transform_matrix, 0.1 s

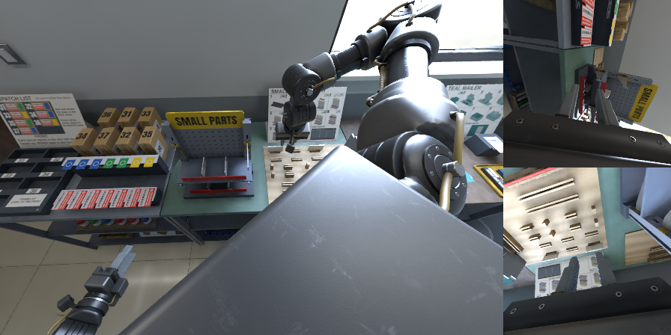R 370 -465 275, 21 -22 -95, 65 76 -4, 30. L 422 190 187, 67 -61 -41, 22 -37 90, 30. Base. Head -41 56. Camera 104 -45 796, 43 -37 -83, -65 -76 0
right matrix: -0.730 0.652 0.206 0.370 0.614 0.758 -0.222 -0.465 -0.301 -0.036 -0.953 0.275; gripper: 0.030
left matrix: 0.708 0.221 0.671 0.422 0.698 -0.369 -0.614 0.190 0.112 0.903 -0.415 0.187; gripper: 0.030
base: 0.000 0.000 0.000
head: -0.714 0.973

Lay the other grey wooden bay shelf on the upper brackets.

right matrix: -0.736 0.657 0.167 0.339 0.626 0.753 -0.203 -0.513 -0.259 -0.045 -0.965 0.262
left matrix: 0.707 0.221 0.672 0.422 0.698 -0.370 -0.613 0.189 0.113 0.902 -0.416 0.187
